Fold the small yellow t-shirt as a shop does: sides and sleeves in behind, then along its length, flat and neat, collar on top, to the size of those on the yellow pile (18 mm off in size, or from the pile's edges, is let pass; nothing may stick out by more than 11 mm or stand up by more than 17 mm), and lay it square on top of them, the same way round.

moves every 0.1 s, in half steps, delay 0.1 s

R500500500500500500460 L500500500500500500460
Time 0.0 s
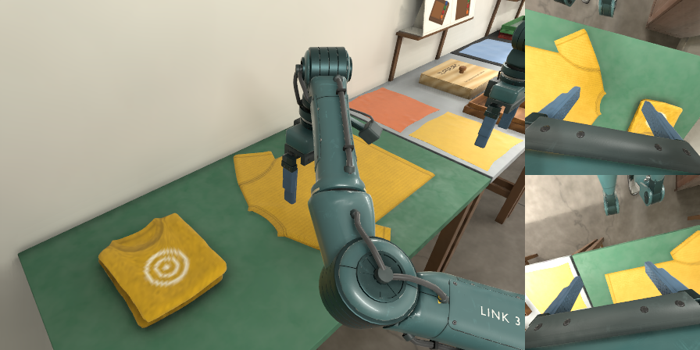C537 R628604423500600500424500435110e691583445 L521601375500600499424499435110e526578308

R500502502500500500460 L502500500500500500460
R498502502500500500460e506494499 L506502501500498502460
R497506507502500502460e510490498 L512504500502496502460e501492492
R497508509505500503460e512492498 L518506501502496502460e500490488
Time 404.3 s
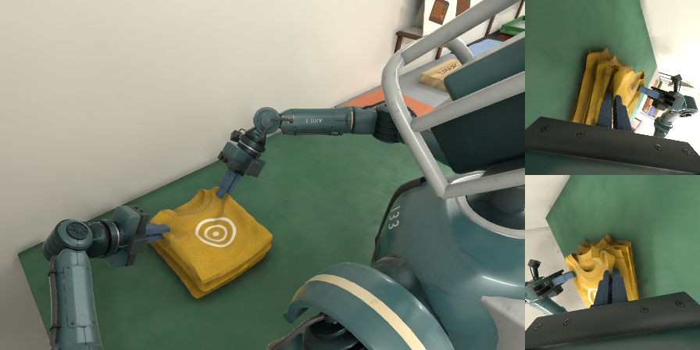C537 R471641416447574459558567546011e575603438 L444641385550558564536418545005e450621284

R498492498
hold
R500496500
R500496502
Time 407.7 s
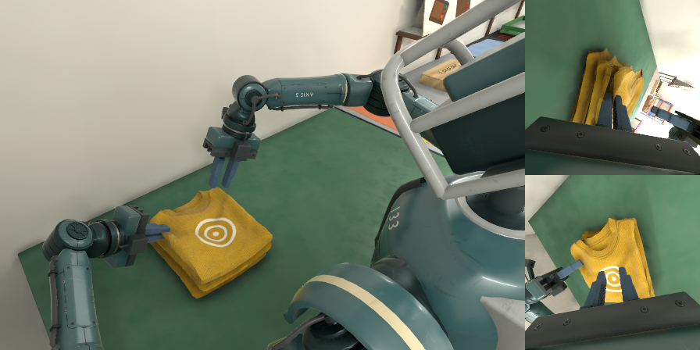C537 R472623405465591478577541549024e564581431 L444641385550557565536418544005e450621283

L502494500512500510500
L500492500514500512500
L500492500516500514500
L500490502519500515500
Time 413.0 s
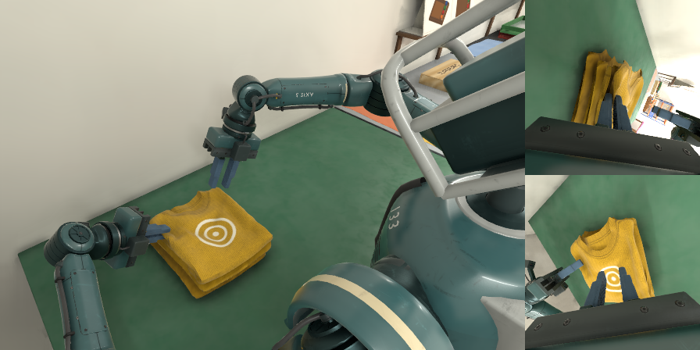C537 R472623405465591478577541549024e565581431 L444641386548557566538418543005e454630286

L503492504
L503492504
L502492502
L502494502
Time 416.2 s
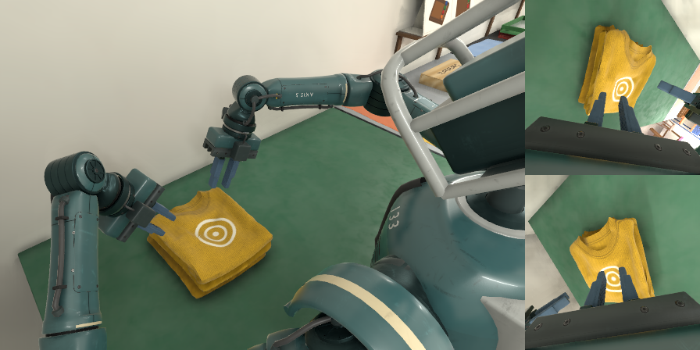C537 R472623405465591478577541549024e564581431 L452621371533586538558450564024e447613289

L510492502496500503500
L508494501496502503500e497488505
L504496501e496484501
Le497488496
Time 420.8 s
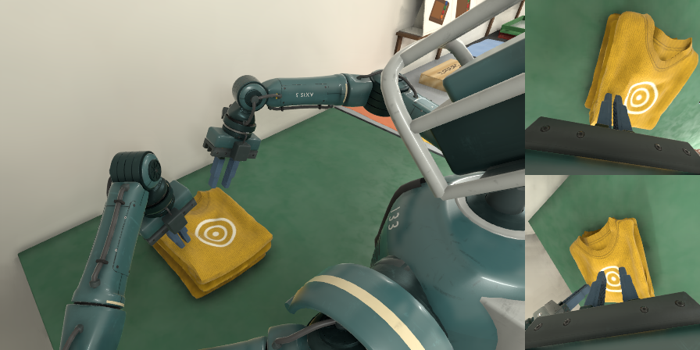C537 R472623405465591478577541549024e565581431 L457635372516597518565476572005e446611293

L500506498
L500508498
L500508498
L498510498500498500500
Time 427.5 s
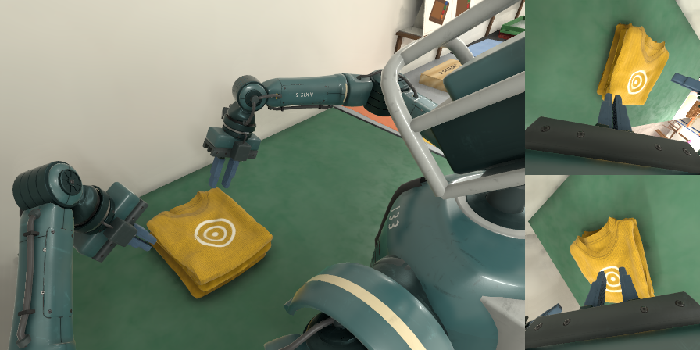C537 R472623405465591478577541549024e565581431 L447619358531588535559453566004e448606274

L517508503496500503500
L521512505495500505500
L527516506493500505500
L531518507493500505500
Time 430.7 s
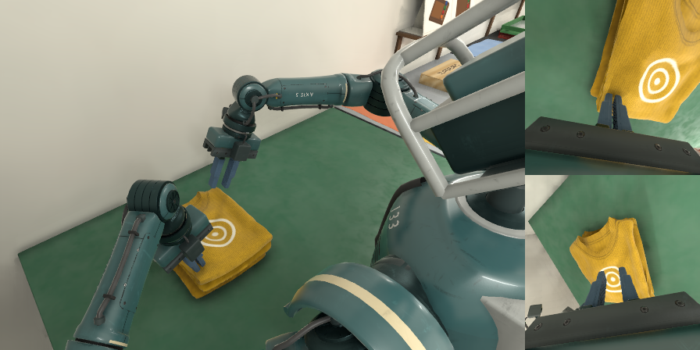C537 R472623405465591478577541549024e565581431 L465642362516597518565476572004e448613281

L498510498
L500510498
L500508500
hold
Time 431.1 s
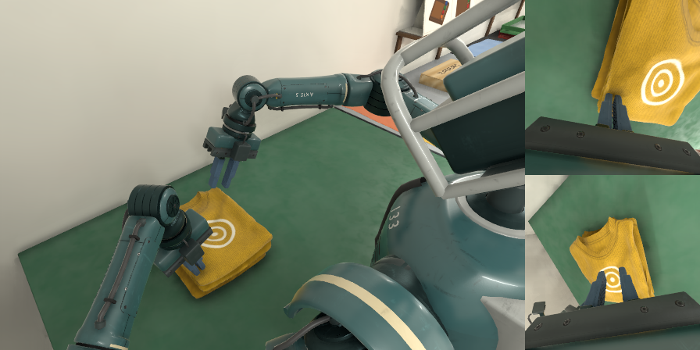C537 R472623405465591478577541549024e565581431 L465643361516597518565476572004e448614281

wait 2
L500498500
L500492500
L500484500
L500476500
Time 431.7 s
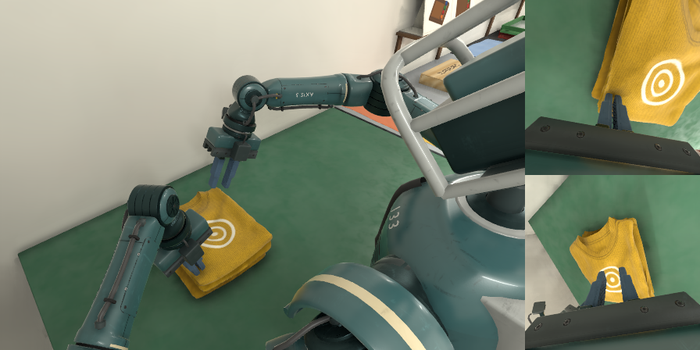C537 R472623405465591478577541549024e565581431 L465642361516597518565476572004e448613281

L498466500
L498460500
L496458501501500496500
L494458501505500493500
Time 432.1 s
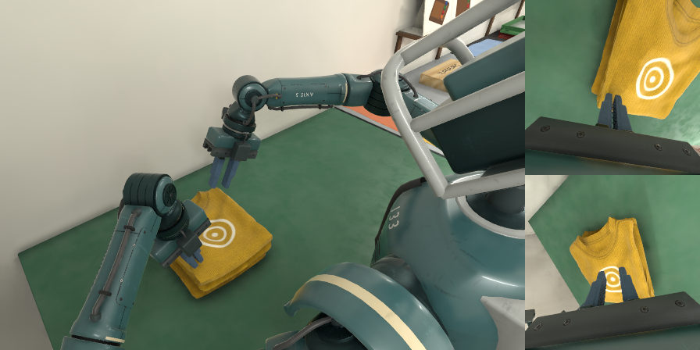C537 R472623405465591478577541549024e565581431 L465635361517597518565475572004e447611283

L490458500509500493500
L485460496511500492500
L483462497511500490500
L483466497509500491500
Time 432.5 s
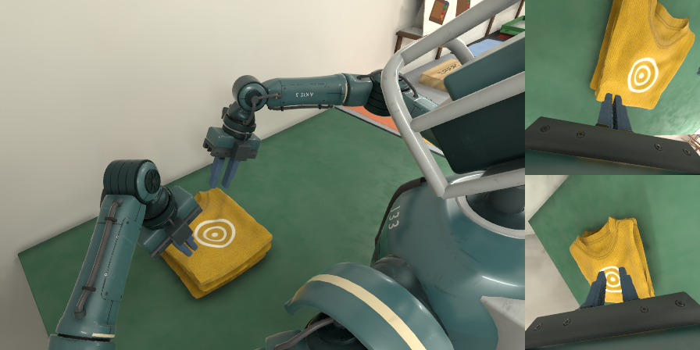C537 R472623405465591478577541549024e565581431 L462626361522594524563467570004e447609281

L481470495509500493500
L479474495509500493500
L481478495509500493500
L483480495507500493500
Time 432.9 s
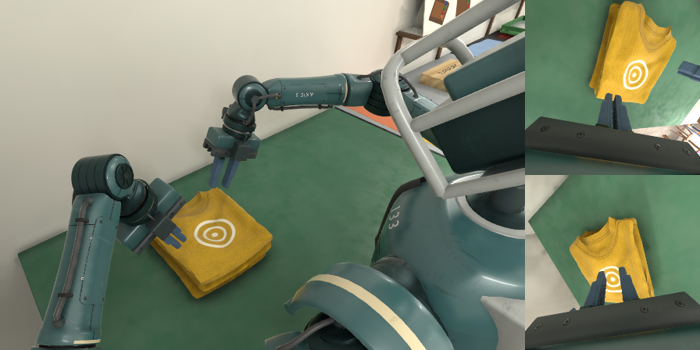C537 R472623405465591478577541549024e565581431 L458620360528591531561459568004e447607278

L485484496505500495500
L488488498503500495500
L491492497504500497500
L496494499
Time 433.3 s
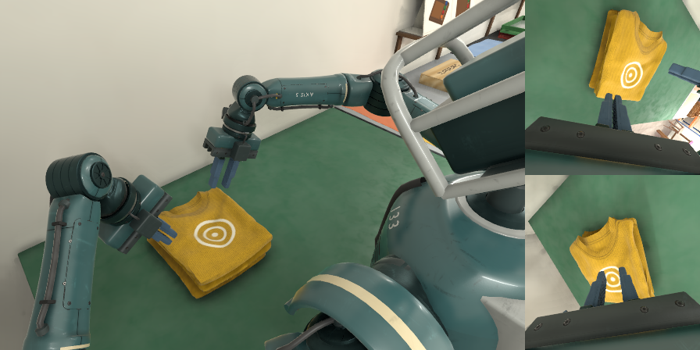C537 R472623405465591478577541549024e565581431 L455617359531589534559454566004e447607277

hold
hold
hold
R500500500500498500540 L498500498
R500500500502496500540 L495500497
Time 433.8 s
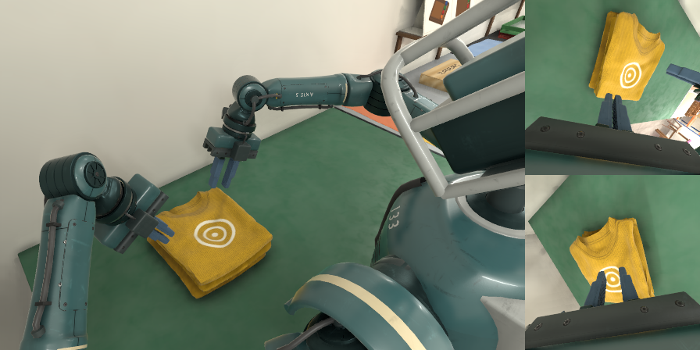C537 R472623405465591478577541549024e564581431 L455617359532588535559453566004e447607277

R500500498502494502540 L493500495
R497500496502492502533 L493498493
R497500494502490502500 L489498492
R497500492505486503500 L486498490
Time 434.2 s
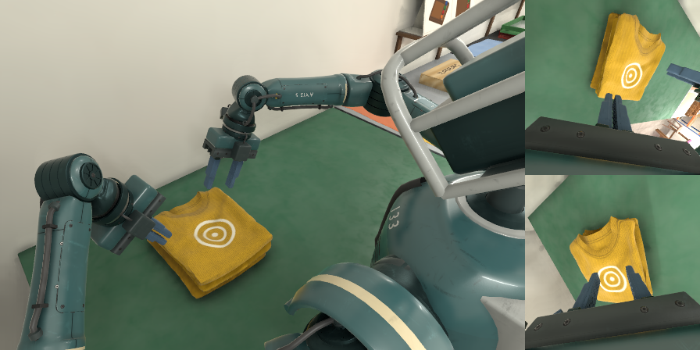C537 R472623404466591478574541553056e564581431 L454616358532588535559453566004e448606276

R497500492507484505500 L484498488
R496500490507482505500 L482496487
R496498488507478505500 L479496485
R494498489507476505500 L479498485e502492488
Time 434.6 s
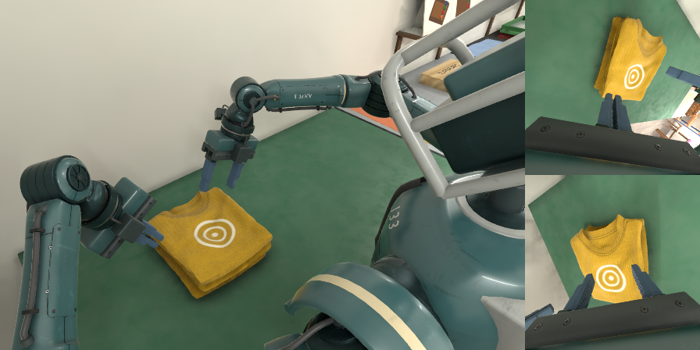C537 R471623402465591477565541564067e563582430 L450616356532588534559453566004e448606274

R494500489509472505500 L479498485e502492488
R494502487509470507500 L479496485e502492488
R494502487511470506500 L480496487
R494500487511470506500 L482496487
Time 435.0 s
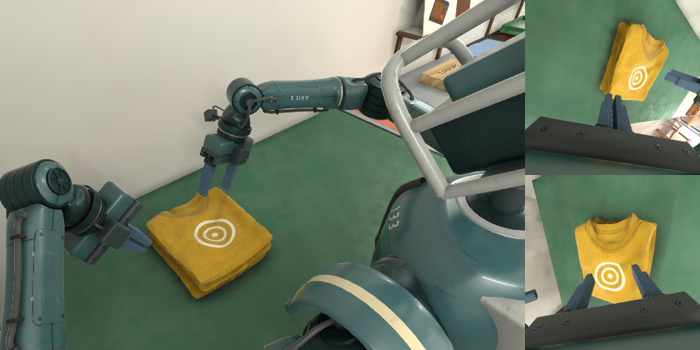C537 R470623400466591476549539578067e561582429 L445615352532588535559453566004e448604272

R494502485511466506500 L484496486
R494504485511466508500 L486498488
R493504483511466508500 L487498492
R491506483511464508500 L489498494
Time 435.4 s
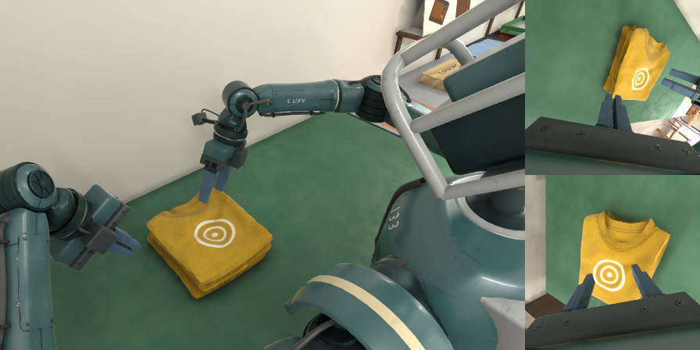C537 R469623397467591476526533591067e559583427 L442614350532588534559453566004e449603270

R491508483511464508500 L493498495
R492508485511466506500 L495500497
R491508483511466506500
R491510483511468506500
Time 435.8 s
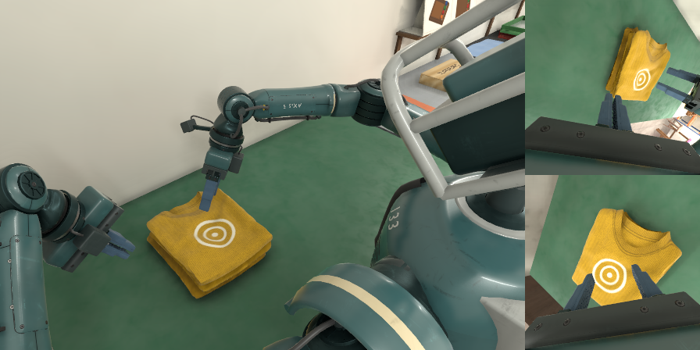C537 R467625393469592476500526597067e556584424 L441614349532588534559453566004e449603270

R492512485509468509500
R492514485509468509500
R492514487509470507500
R492514487511472506500 L500500500502500500500
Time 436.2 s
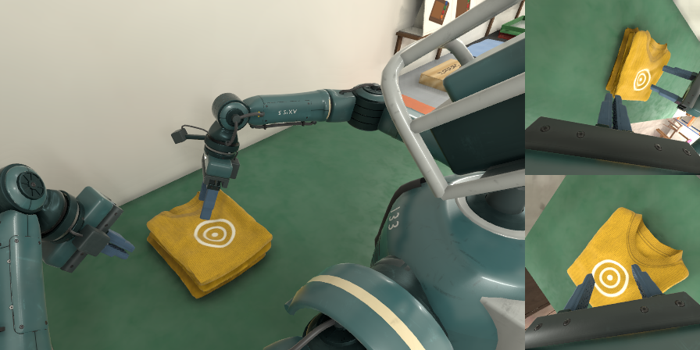C537 R465627390469592475475518595067e553586422 L441614349532588534559453566004e449603270

R492514487511472506500
R492512487509474505500
R492512489507476505500
R492512489507478505500
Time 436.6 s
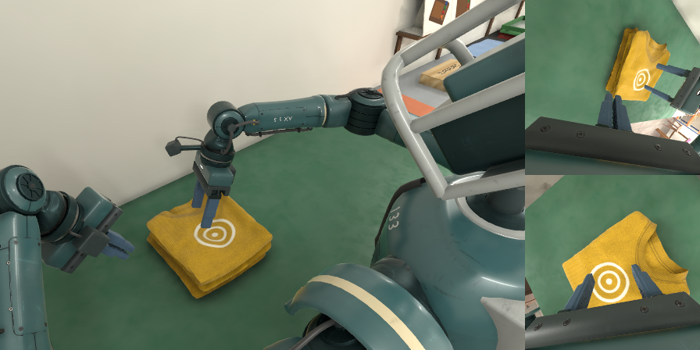C537 R463630387471593476456510589067e551588420 L441614349532588535559453565004e449603270

R495512491507478505500
R495510491507480505500
R495508493505484503500
R495506493505486503500
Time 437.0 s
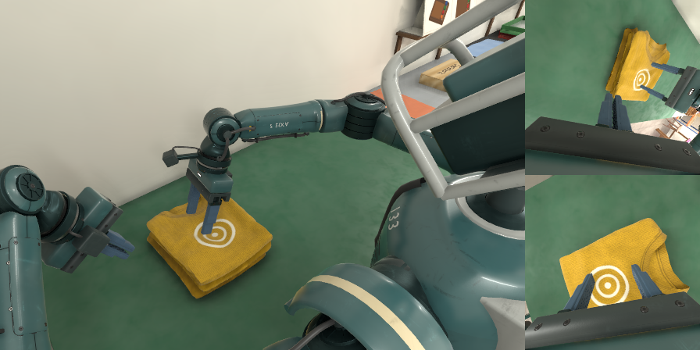C537 R462633385471593476442503582067e550589418 L441614349532588535559453565004e449603270

R497506494505490503500
R497504496502492502500
R500504498502494500500
R500502498
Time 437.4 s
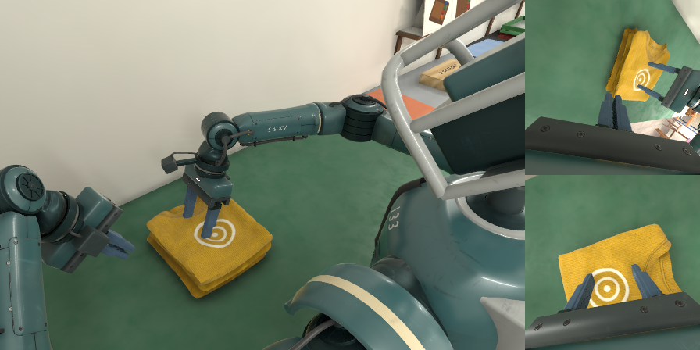C537 R461634384472593476437501577067e549589418 L441614349532588535559453565004e449603270

hold
R500500500500500502500
hold
hold
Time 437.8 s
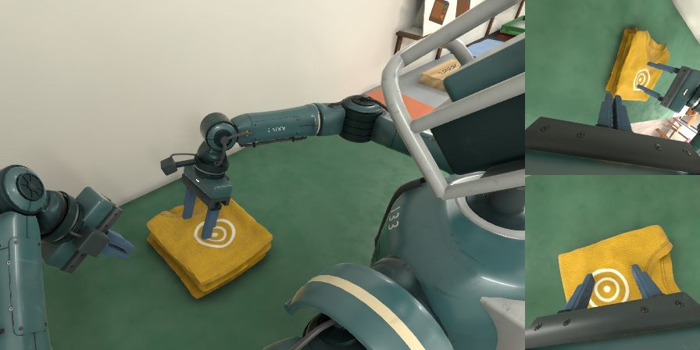C537 R461634384471593476436500577067e549589418 L441614349532588535559453565004e449603270

hold
R498504500
R498506500
R498508500
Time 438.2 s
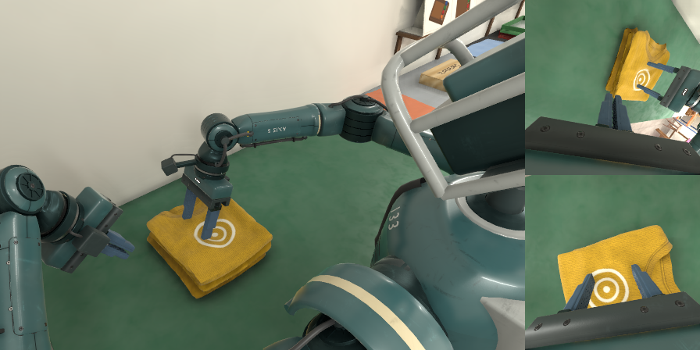C537 R461635384471593476436500577067e549590418 L441614349532588535559453565004e449603270

R500510500
R500510498
R500510498
R500510498
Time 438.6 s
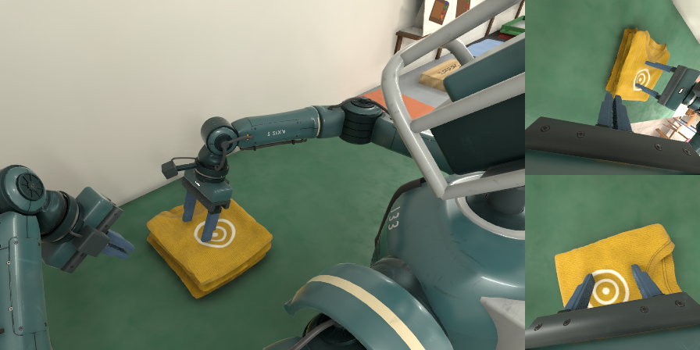C537 R461637384471593476436500577067e549591418 L441614349532588535559453565004e449603270

R500510500
R500508500
R500510500
R500510500
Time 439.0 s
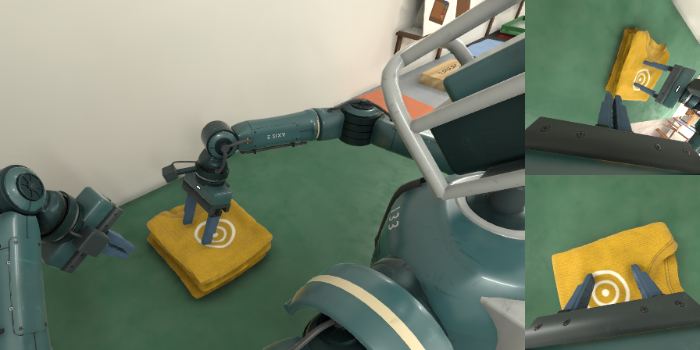C537 R461639384471593476436500577067e549592418 L441614349532588535559453565004e449603270

R500510500
R500510500
R500510500
R500510500
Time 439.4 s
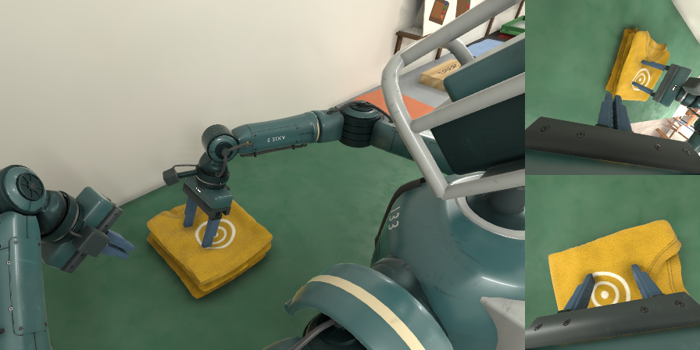C537 R461641384471593476436500577067e549593418 L441614349532588535559453565004e449603270

R500510498
hold
R500504500500498498500
R500504500
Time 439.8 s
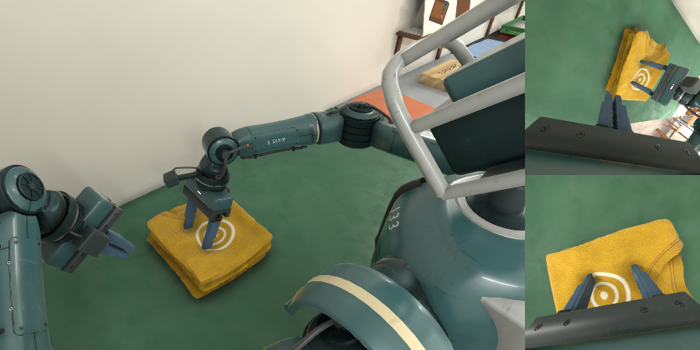C537 R461642384471593476436500576067e549593417 L441614349532588535559453565004e449603270

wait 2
R500502500
R500498500
R500492500
R500486500
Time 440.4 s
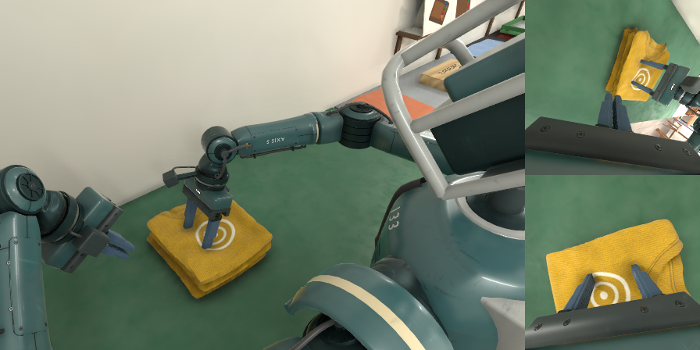C537 R461641384472593476435500576067e548593417 L441614349532588535559453565004e449603270

R500480502498502500500
R503476504
R505474509
R508474513
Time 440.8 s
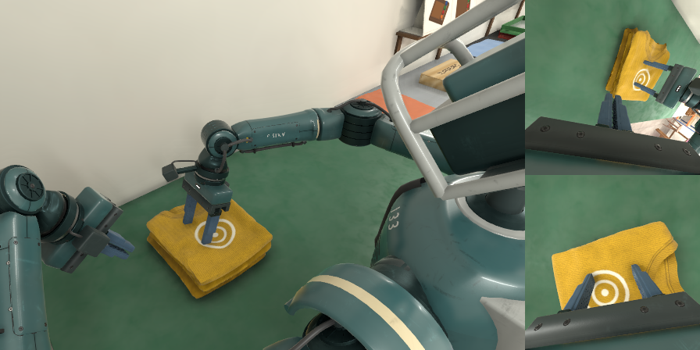C537 R461637384471593475436501577067e549591418 L441614349532588535559453565004e449603270

R511478521
R516482526
R519486533
R522488537
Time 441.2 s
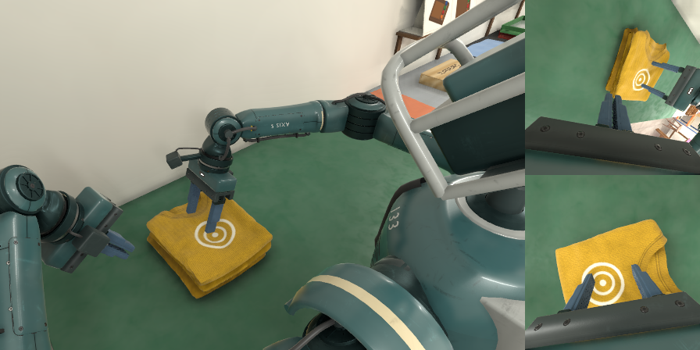C537 R464632389471593476436500577067e553589422 L441614349532588535559453565004e449603270

R522494539
R525500541
R524504539
R522506537
